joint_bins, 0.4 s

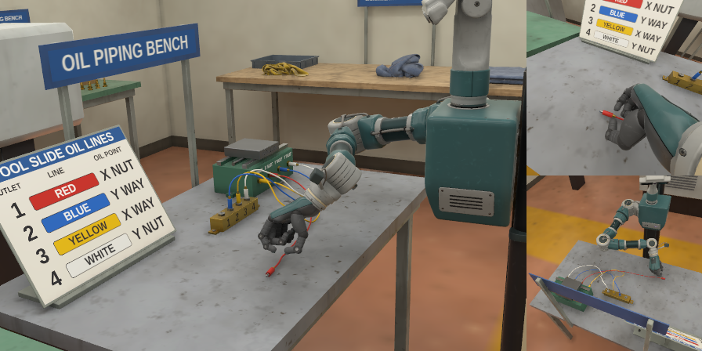R joints 78 17 -95 125 -149 79 -60, 406 169 42, -1 47 -88, 100 3 1, 8, tips 17 31 106, 18 64 108, 6 44 74, -10 40 66, -21 39 59. Torso joints 586. Base. Camera -113 1278 619, 42 -85 -31, -90 -43 -5

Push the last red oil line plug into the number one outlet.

120 126 120 112 117 112 124 22 128 128 128 128 128 128 128 128 128 128 128 128 128 128 128 128 128 128 128
